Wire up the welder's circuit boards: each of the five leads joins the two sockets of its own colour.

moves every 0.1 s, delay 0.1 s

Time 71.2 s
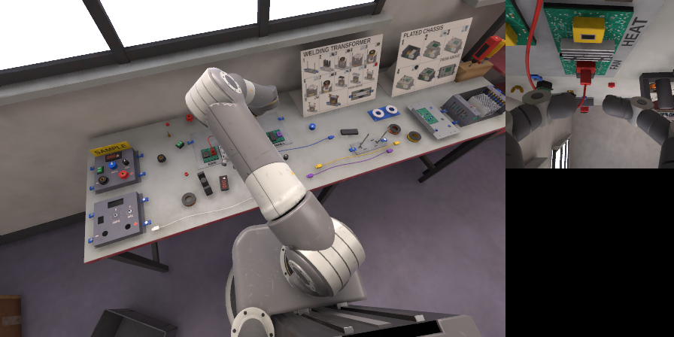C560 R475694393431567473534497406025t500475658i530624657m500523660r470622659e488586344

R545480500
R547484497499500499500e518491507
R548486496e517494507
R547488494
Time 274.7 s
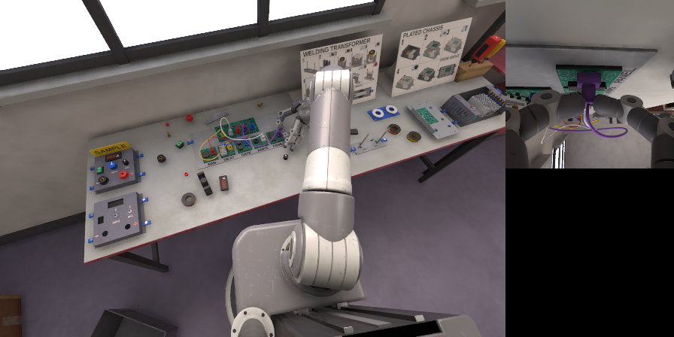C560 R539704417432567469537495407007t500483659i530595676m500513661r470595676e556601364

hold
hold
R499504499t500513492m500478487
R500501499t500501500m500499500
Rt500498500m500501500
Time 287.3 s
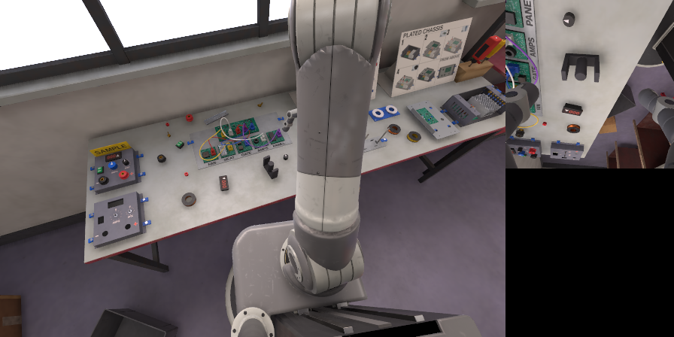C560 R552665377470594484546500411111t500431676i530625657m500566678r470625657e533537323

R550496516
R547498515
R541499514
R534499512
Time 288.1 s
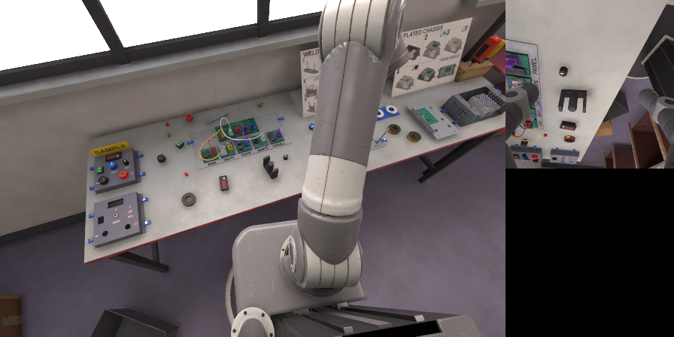C560 R582663387470594484546500411111t500431676i530625657m500566678r470625657e546547335

R501500500
hold
hold
hold
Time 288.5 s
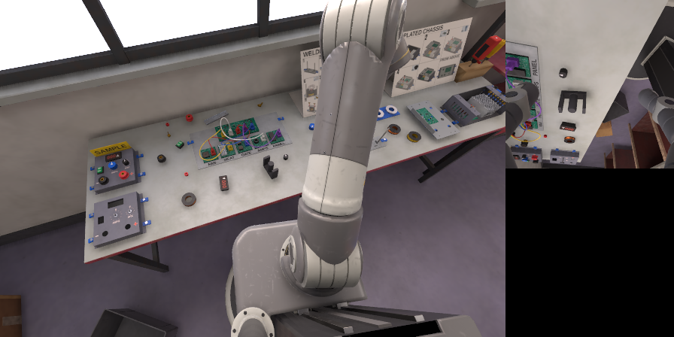C560 R582663387470594484546500411111t500431676i530625657m500566678r470625657e546547335

hold
hold
hold
hold
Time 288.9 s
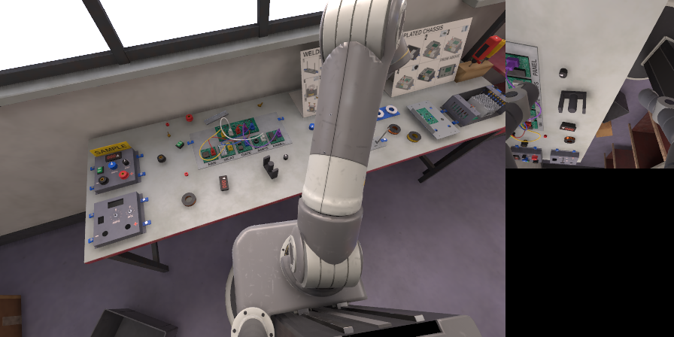C560 R582663387470594484546500411111t500431676i530625657m500566678r470625657e546547335

done
